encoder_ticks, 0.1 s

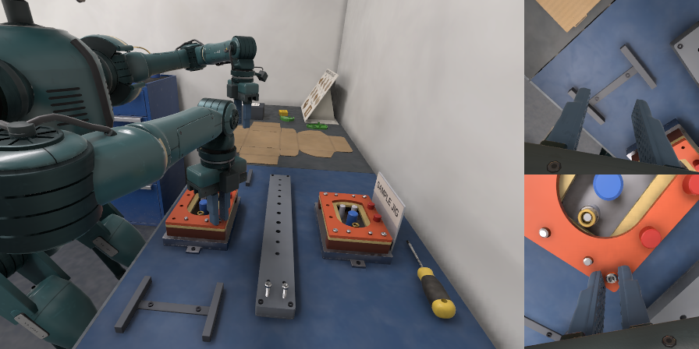R joints 85 30 -90 108 -95 89 118, 410 -79 872, -1 0 -100, 65 76 -1, 15. L joints 102 64 -91 113 -81 97 -93, 407 284 976, 0 0 -100, 60 -80 0, 42. Torso joints 338. Base. Camera 519 -551 1202, -5 90 -43, 100 7 4
3015,2390,1022,3273,971,3061,3392,15,3206,2775,1018,3337,1125,3155,986,42,338,0,0,2048

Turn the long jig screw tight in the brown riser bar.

3021,2391,1015,3275,974,3056,3142,25,3206,2775,1018,3337,1125,3155,986,42,338,0,0,2048
